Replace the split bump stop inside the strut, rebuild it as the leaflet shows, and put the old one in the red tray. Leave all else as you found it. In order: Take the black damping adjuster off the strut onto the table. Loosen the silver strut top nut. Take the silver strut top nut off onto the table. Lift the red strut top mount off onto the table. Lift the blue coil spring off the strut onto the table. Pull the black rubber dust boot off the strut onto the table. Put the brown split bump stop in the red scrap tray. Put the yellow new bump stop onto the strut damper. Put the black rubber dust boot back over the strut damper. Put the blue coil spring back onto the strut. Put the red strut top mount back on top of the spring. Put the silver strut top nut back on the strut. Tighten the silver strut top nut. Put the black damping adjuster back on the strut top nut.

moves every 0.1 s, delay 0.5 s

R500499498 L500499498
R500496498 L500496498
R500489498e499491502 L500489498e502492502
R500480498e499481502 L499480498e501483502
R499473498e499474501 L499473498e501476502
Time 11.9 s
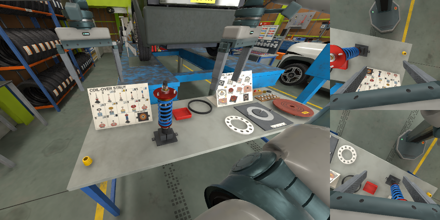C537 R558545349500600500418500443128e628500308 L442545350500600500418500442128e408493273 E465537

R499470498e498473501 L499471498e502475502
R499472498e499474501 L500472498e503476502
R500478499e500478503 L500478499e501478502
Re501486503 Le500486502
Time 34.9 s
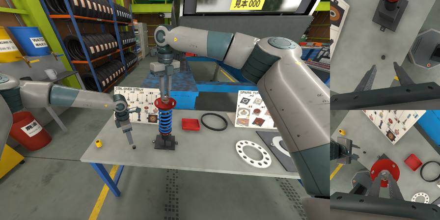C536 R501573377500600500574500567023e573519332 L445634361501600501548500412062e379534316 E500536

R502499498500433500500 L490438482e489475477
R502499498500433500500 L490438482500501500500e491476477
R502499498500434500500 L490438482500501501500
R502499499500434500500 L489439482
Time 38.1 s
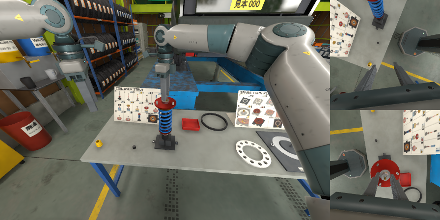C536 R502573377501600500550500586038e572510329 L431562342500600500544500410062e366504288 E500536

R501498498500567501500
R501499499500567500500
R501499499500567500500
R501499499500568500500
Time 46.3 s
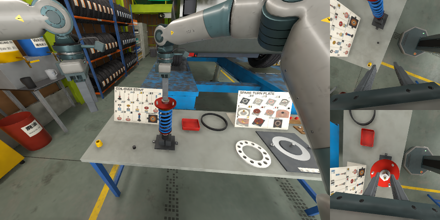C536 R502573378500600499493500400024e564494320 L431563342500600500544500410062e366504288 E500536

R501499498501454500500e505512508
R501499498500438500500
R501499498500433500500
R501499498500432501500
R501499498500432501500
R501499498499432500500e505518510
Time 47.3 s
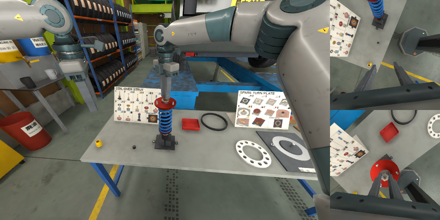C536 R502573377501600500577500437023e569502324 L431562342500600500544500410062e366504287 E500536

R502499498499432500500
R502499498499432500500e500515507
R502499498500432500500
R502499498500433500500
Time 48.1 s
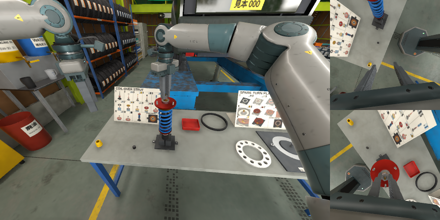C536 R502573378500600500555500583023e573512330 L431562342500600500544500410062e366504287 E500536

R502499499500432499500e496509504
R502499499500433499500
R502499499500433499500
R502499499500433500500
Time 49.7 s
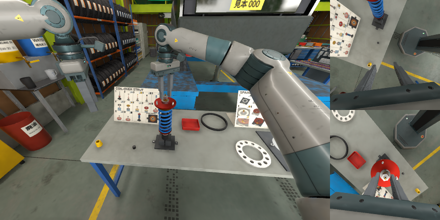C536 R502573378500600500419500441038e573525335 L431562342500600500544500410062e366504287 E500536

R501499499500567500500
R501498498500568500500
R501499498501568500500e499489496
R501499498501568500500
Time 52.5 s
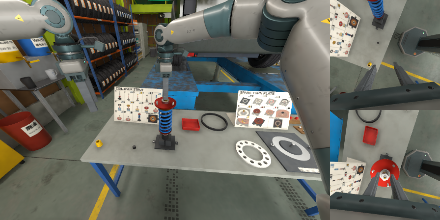C536 R502573378500600500496500400038e564494320 L431562342500600500544500410062e366504288 E500536

hold
hold
R501499498500477500500
R501499498500454500500
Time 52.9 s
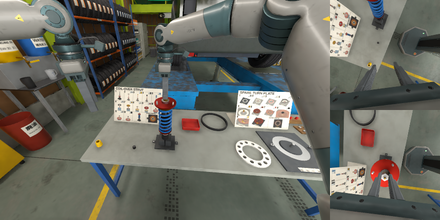C536 R502573378500600500493500400023e564494320 L431562342500600500544500410062e366504288 E500536

R501499498500438500500
R501499498500433500500
R501499498499432500500
R501499498499432500500
R501499498499432500500e504518510
R501499498499432500500
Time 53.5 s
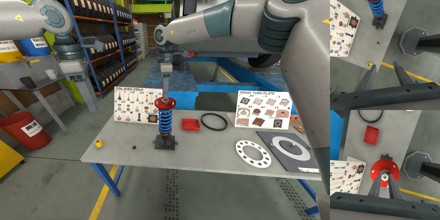C536 R502573377501600500526500403023e566497322 L431562342500600500544500410062e366504287 E500536

R501499498499432500500
R501499498499432500500
R501499498500433500500
R501499498500433500500
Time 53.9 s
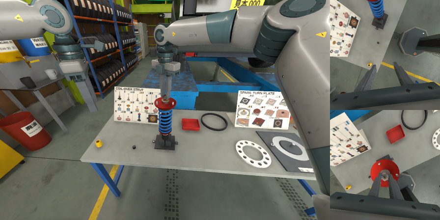C536 R502573377500600500589500454023e570503325 L431562342500600500544500410062e366504287 E500536

R502499498500433500500
R502499498500432500500e499514507
R502499498500432500500
R502499498500432499500
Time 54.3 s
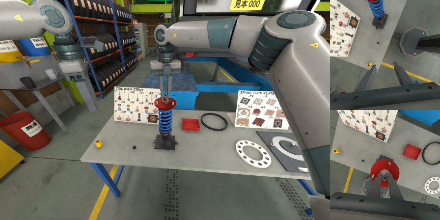C536 R502573377500600500594500535023e572509328 L431562342500600500544500410062e366504287 E500536

R502499498500433499500
R502499498500433499500
R502499498500433500500
R502499499500432500500
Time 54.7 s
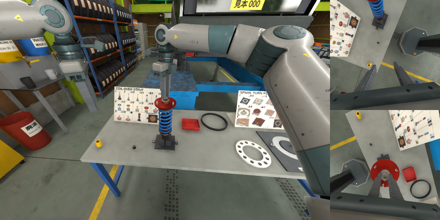C536 R502573377500600500547500588023e573513330 L431562342500600500544500410062e366504287 E500536

R502499499500432500500e496509504
R502499499500432500500
R502499499500433500500
R502499499500433500500
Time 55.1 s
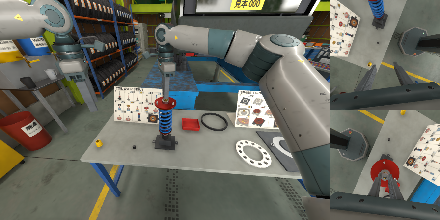C536 R502572377500600500457500590023e573519332 L431562342500600500544500410062e366504287 E500536

R501499499501433500500
R501499499501436500515
R501499499500455500500
R501499499500477500500
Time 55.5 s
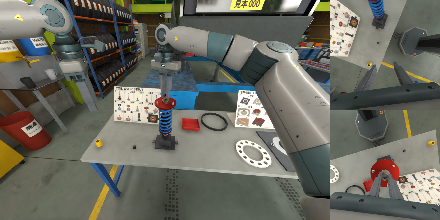C536 R502572377500600500404500528023e573522334 L431562342500600500544500410062e367504288 E500536

hold
R501499498501503500500
R501499498501523500500
R502499499500545500500
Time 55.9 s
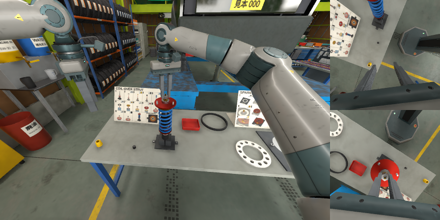C536 R502572378500600500413500451036e573525335 L431562342500600500544500410062e366504288 E500536

R501499499500560500500e498491497
R501499499500566500500
R501498498500567500500
R501499498500568501500
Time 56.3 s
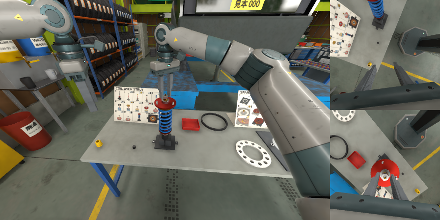C536 R502572377500600500417500444038e573525335 L431562342500600500544500410062e366504287 E500536

R501499498500568501500
R502499499500568500500
R501499499500567500500e497489496
R501499499500567500500
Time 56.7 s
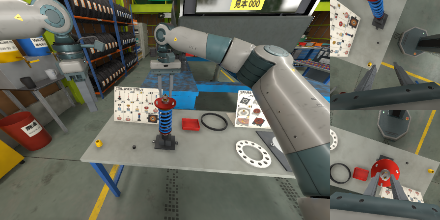C536 R502572378501600500401501512038e573521334 L431562342500600500544500410062e366504287 E500536

R501499498501567500500
R501499498501568500500
R501498499501568500500
R502499499500568501500e496488496
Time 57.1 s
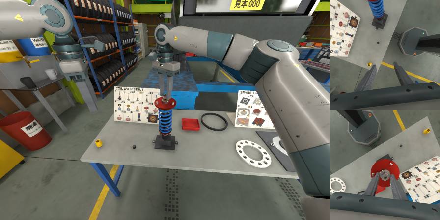C536 R502572377500600500442501582038e573518332 L431562342500600500544500410062e366504288 E500536

R501499499500567501500
R501499499500567501500
R501499499501567500500
R502498499500568500500
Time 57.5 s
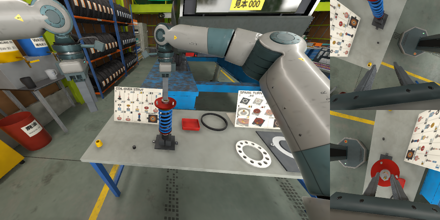C536 R502572377501600500521500598038e572514331 L431562342500600500544500410062e366504288 E500536

R501499498500568500500
R501499498500568500500e492485492
R501499498500567500500
R501498499500567500500
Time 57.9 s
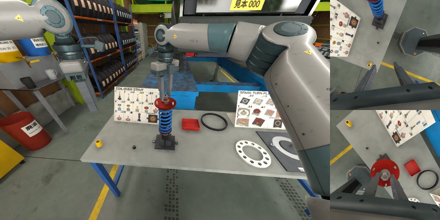C536 R502573377500600500587500550038e572509328 L431562342500600500544500410062e366504288 E500536

R501498499500567500500
R501499499501568500500
R502499499500568500500
R501499499500564500500
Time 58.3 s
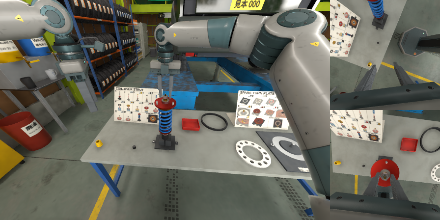C536 R502573377500600500595500469038e570503325 L431562342500600500544500410062e366504287 E500536

R501499499500544500500
R501499499500522500500
hold
R502499499500501500462
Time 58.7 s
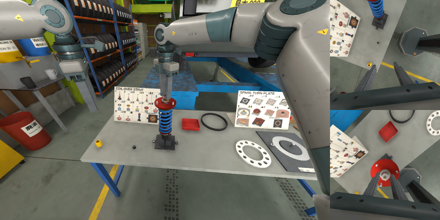C536 R502572378500600500541500409038e567498322 L431562342500600500544500410062e366504288 E500536

hold
hold
hold
hold
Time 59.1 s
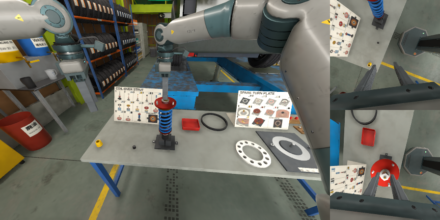C536 R502572378500600500493500400038e565495321 L431562342500600500544500410062e367504288 E500536

hold
R501499498500477500500e500505504
R501499498500455500500
R501499498500439500500
R501499498500435500500
R501499498500434500500
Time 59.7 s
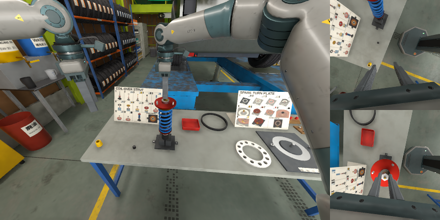C536 R502572378500600500493500400023e565495321 L431562342500600500544500410062e366504288 E500536

R501499498500434500500
R501499498500434500500
R501499498500434500500
R501499498500433500500e503516508
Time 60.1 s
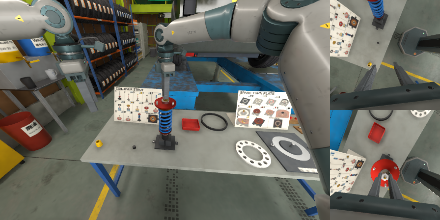C536 R502572377500600500545500411023e568499323 L431563342500600500544500410062e366504287 E500536

R501499498500433500500
R501499498500434500500
R501499498500434500500
R501499498500434500500
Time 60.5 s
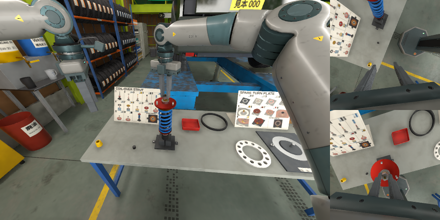C536 R502572377501600500596499471023e570505326 L431563342500600500544500410062e366504287 E500536

R501499498500433500500
R501499498500433500500e500514506
R501499498500434500500
R501499498500434500500
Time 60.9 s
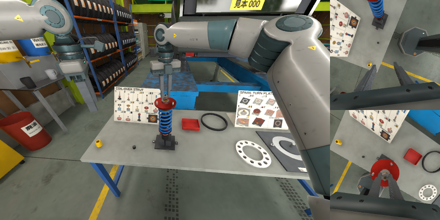C536 R502572377500600500586499550023e572510329 L431562342500600500544500410062e366504287 E500536

R501499498500434500500
R501499498500433500500
R501499498500433499500
R501499498500434499500e496510504
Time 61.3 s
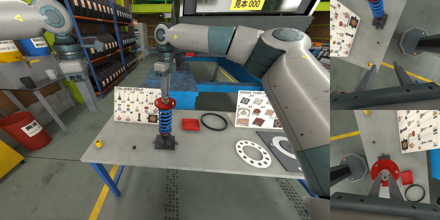C536 R502572377500600500522500598023e573515331 L431562342500600500544500410062e366504287 E500536

R501499498500434499500
R501499498500434500500
R501499498500433500500
R501499498500433499500
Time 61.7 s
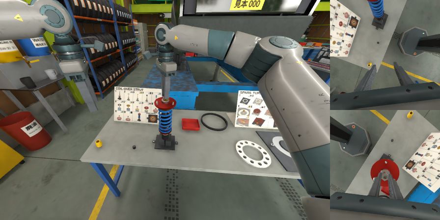C536 R502572377500600500444500583023e573520333 L431562342500600500544500410062e366504287 E500536

R501498498500437499500
R502497498500457500500
R502496499500478500500
R502496499
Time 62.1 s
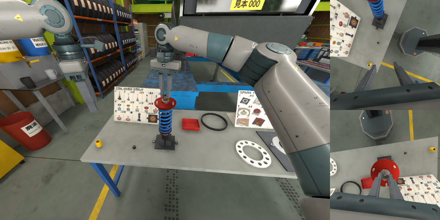C536 R502572377500600500401500516023e573523334 L431562342500600500544500410062e366504287 E500536

hold
hold
hold
R501493499
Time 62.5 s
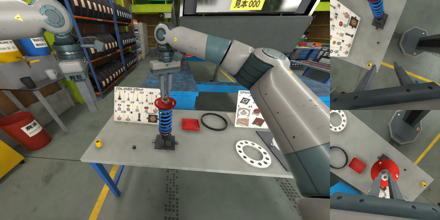C536 R502572377500600500413500451023e573525335 L431562342500600500544500410062e366504287 E500536

R501487498e496490497 L502499499
R501479498e494481494 L507499502
R503475498500501500500e494476492 L514498505
R513471496500504500500e504477490 L527498512
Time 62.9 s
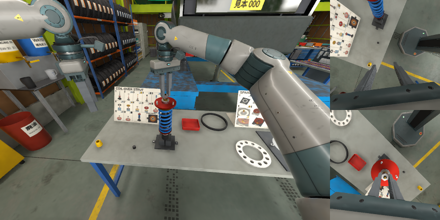C536 R502571378500600500414500449023e572525335 L431562342500600500544500410062e366504287 E500536

R527472493500508501500 L539498518
R545481490500514501500e538483487 L551498524
R558493487500518500500e551486483 L558497527
R564501484500520500500e558491481 L561497528
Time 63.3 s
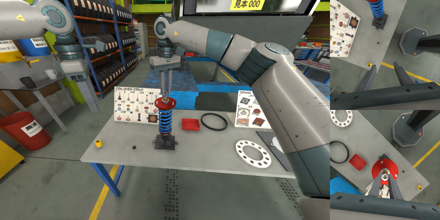C536 R502565377501600500414501449023e571519333 L433562343500600500544500410062e368504289 E500536

R565504483499521500500e558499481 L561497528
R564505484499521500500e556504481 L560497529
R563509485499522500500e554508480 L559497529
R559514486499522500500e550511480 L560498529
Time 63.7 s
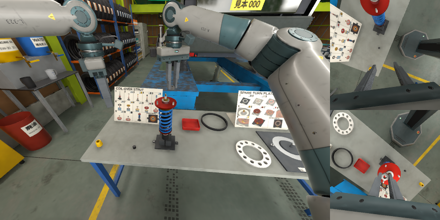C536 R515559375500600501407500462023e583512328 L449562351500600500544500410062e382499300 E500536

R554520486500522500500 L560497529
R547527488500522500500 L560497529
R540533489500522500500 L558499528
R532541491499522500500 L550508524501500499500
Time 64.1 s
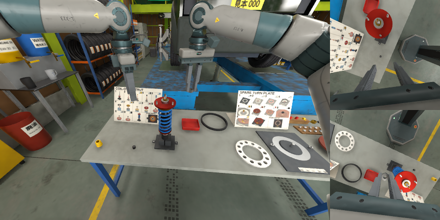C536 R537561370500600500401500487023e604512320 L469561362499600500544500410062e401497311 E500536

R525547493499522500500e524522491 L538518519e543515516
R518553495500522499500 L521528511e523515512
R512558496500522499500 L508532505
R507562496500522500500e512535503 L500531500
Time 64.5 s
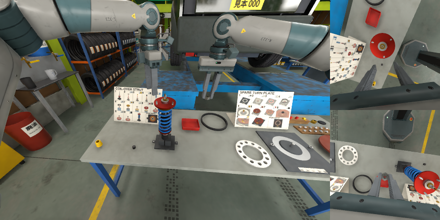C536 R555570366500600501401500515023e620518313 L491560372499600499544500410062e423498320 E500536

R504564497500521500500 L499527499
R504565498500521500500 L499522499
R505565498501521500500 L499517499
R504565498501521500500 L499509498
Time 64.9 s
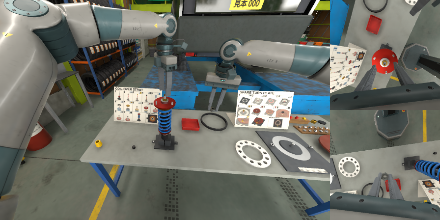C536 R562589364500600500409500541023e628525310 L501569378500600500544500410062e433503325 E500536

R504564497501521500500e502530504 L498504498500500500466
R503564497501521500500e501531504
R504564498501521500500e500531504
R504565498500521501500e499533504
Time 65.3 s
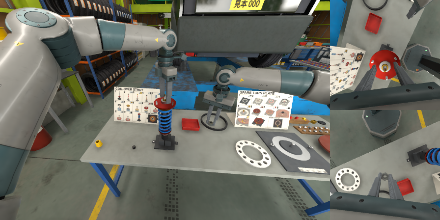C536 R565612364501600499423501564023e631538311 L501578378500600500544500410062e432506327 E500536

R504563498500520501500
R503554498501517500500
R502544498501513500500 L499499499
R500531499501508500500
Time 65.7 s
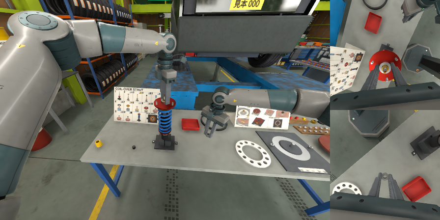C536 R566636363501600500442501582023e632549313 L501579378500600500544500410041e432507327 E500536

R499523499
R499517499
R500514499
hold
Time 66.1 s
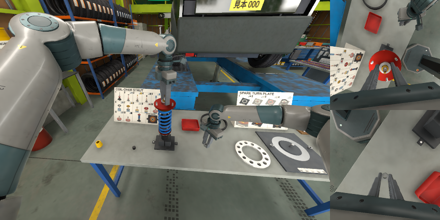C536 R568658363500600500461500592023e631561314 L501580378500600500544500410041e432507327 E500536

R500503499500500500527
R499500499
R499499499
hold
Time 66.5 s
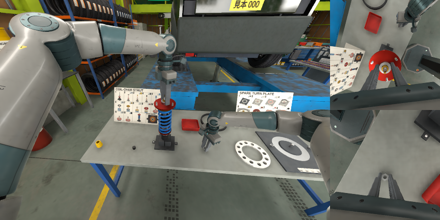C536 R568665363500600500464500593023e630565314 L501580378500600500544500410041e432507327 E500536

hold
hold
hold
hold
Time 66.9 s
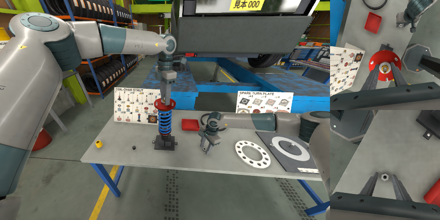C536 R568667363500600500464500593050e630566314 L501580378500600500544500410041e432507327 E500536

R498498500 L498499499
L497499499
hold
R498499499
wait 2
R499493499 L498493499
R499485499 L498487499
R499470499 L498478498
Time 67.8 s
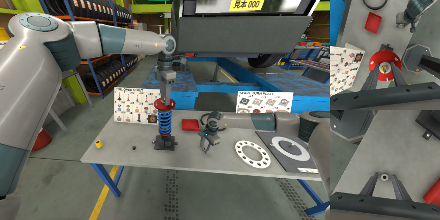C536 R567667363500600500464500593050e630566315 L501580378500600500544500410041e431508327 E500536

R497458498500502502500 L498473498
R492450498500506506500 L498471498
R487449498499511510540 L498470498
R485451499498514513540 L498468498
R483455499498516515540e512487488 L495467499e506495498
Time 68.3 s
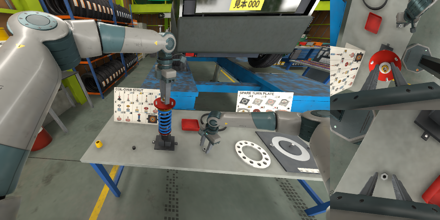C536 R567662363500600500464500593050e630564314 L501577378500600500544500410041e432506326 E500536

R483457499498516515532 L481471502e495491494
R482458499498516515500 L463476504
R481458499499516515500 L446484506
R479459499499516516500 L436492507
